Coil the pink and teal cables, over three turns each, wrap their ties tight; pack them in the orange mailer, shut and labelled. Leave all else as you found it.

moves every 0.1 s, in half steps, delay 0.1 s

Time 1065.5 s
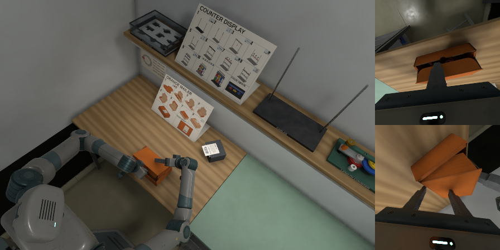C555 R497851424441570541419448474074e523815313 L475848403529592527432500574000e385806426

R496508495504496495500 L498514497
R496508495502496496500 L498512497
R496508495502496496500 L498512497
R496508495 L496510495
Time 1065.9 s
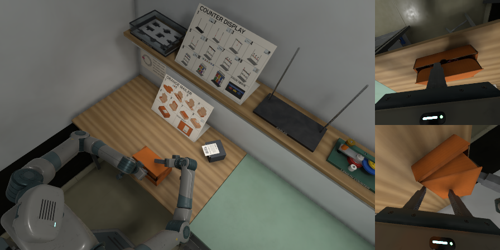C555 R497851424442570541419450471074e523815313 L475851403530592527432500574000e384807425

L496510495
R498506497502498499500
hold
hold
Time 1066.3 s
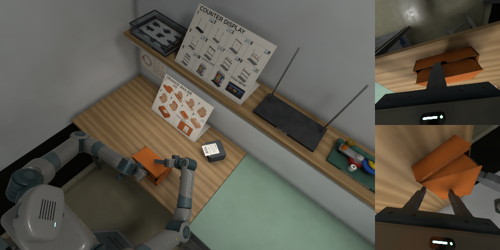C555 R496852424442570541419450470074e522815313 L475853402530592527432500574000e383808425

hold
R498506497500498497500
hold
R496508495502496496500
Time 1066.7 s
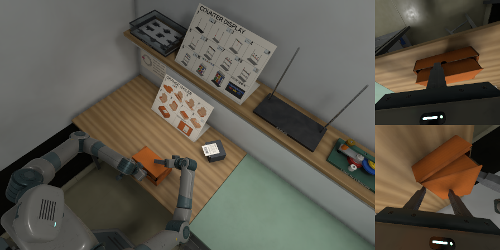C555 R496852424442570541419451469074e522816313 L475853402530592527432500574000e383808425

R496508495 L499498498
R496510495502496496500 L498498497
R496510495 L495496494
R498510497 L493490491
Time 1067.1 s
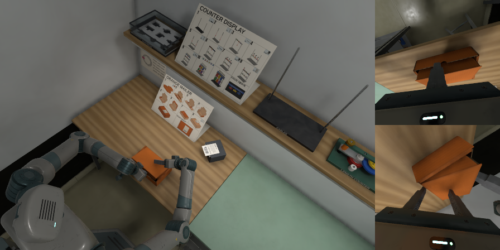C555 R496853424442570541419452467074e522816313 L474853402530592527432500574000e383808425

L490482487
R498506497 L488466491
L491452502
L510448535e507462522
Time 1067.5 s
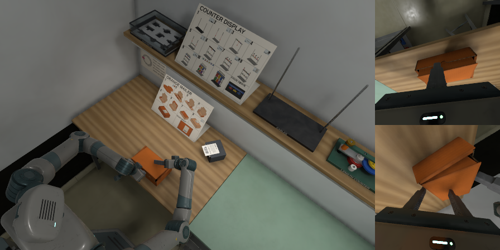C555 R496854424442570541419452466074e522816313 L473849400530591527432500574000e383808425

L529460566e505456526
L531486572
L522512554
L509518528
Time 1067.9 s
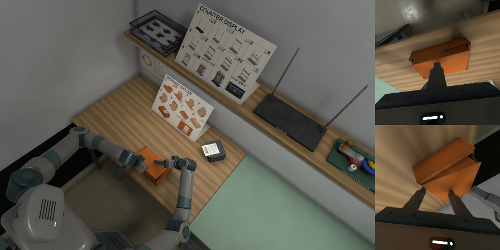C555 R496854424442570541419452466074e522816313 L477844410529592527432500574000e384802429

hold
L500502503
hold
hold
L498506497
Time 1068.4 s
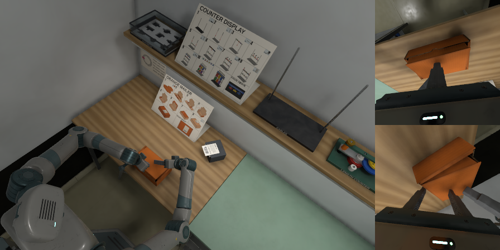C555 R496854424442570541419452466074e522816313 L478846413530592527432500574000e382802429

L496514495
L498520494
R499500496502500499508 L498520494
R502494493 L498520494
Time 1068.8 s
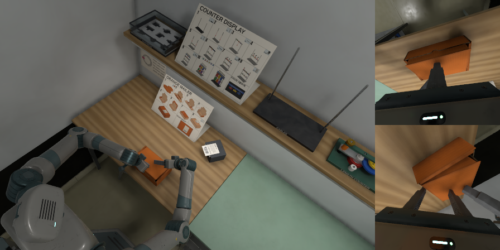C555 R496854424442571541419452466074e522816313 L477848413530592527432500574000e382803428

R510482490 L499522496
R522462483 L501520494
R536442475500500500494 L501516494
R547422466 L502512496
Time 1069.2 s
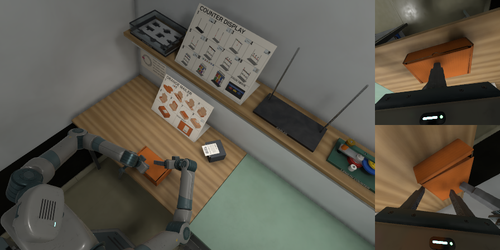C555 R497852422442570541419453466082e523816311 L477851412530591527432500574000e381805427

R550416463500500500494 L500510497
R536434472 L500506497
R519464485
hold
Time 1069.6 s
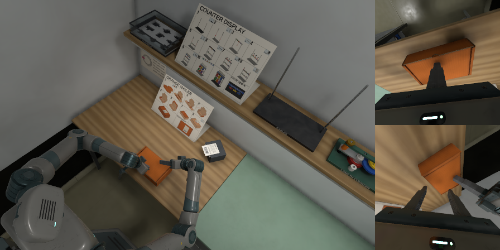C555 R506839417443571541418453467070e530811307 L477853412530591528432500574000e381806427

hold
hold
hold
hold
R509488498490502477494 L499488498
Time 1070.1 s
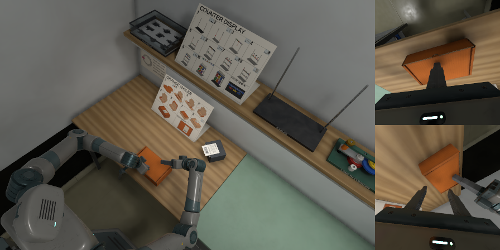C555 R506838417442571541419453466070e531811307 L477853412530591527432500574000e381806427

R520478497480506455500 L499476498498504501500
R542466498474510437500 L500456497501522507500
R562468498473512432500 L498446497500544513500
R586468499477512432500 L498448494499560518500
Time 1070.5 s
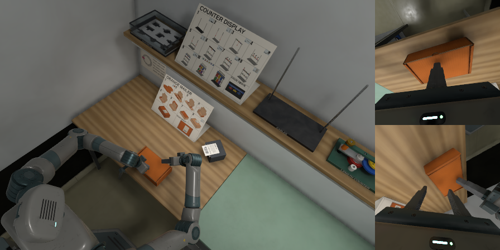C555 R509835417459584535410468472070e533804311 L478850412529592526435499576000e381804428

R603470498482512431494 L499456496499564521500
R617474497483510430500 L500464497499566521500
R627478497486510430494 L504466502499566521500
R634482497489510427500 L506470508499566521500
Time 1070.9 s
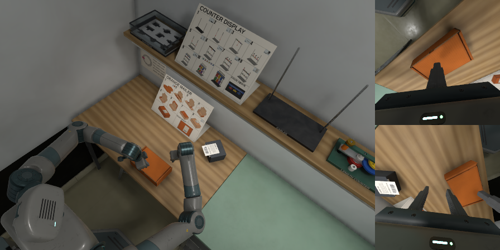C555 R526831416499597525402504481058e537790319 L477843411526595516467494594000e383794433

R637486497493508427494 L510472513499566521500
R637492497498508426500 L514476517499566521500
R634496497501506426494 L514478522500568523500
R627502497503504426500 L518482526500568523500
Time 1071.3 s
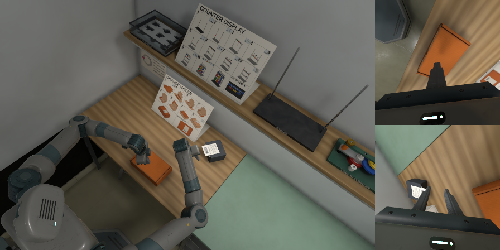C555 R549829416541589518411544485046e539783321 L479838414518598506507493599000e387785436

R617508497506500427494 L520484532499568521500
R603514498509498427500 L524488537499566521500
R587520498512496427494e493532488 L522490538500562520500
R565524495513492426500e487540493 L517494528501544514500
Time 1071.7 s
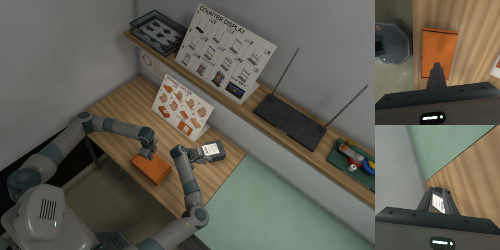C555 R570830416575563519438578488034e539784320 L483836419506600500547497588000e396777437

R543524497514490431500 L507496512501524507500
R520516497510490451500
R504506499
L499498498
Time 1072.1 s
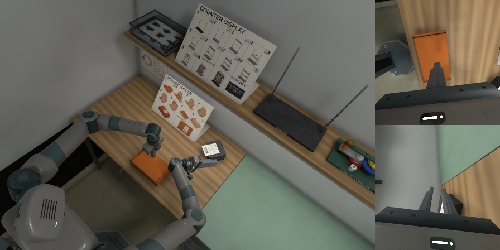C555 R579834416592527526474596492028e537791318 L485835423499600499563501578000e401774436

R498500497502500499497
R499500498500500500497
hold
R499498498
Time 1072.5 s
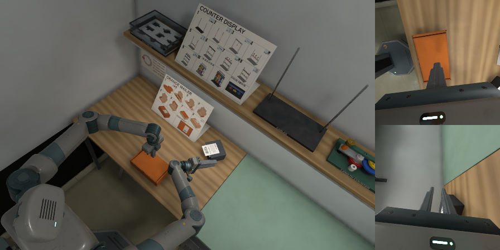C555 R580834416593524528477597493025e537792318 L485835423499600500563501578000e401774436

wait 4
L496498498
hold
hold
hold
